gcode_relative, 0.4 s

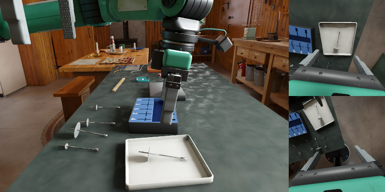R 531 -92 302, 0 0 -100, 0 -100 0, 110. L 708 11 146, -16 -1 -99, 8 -100 -1, 110. Camera 731 -383 307, -17 93 -33, 99 17 -3

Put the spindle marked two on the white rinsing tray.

M2
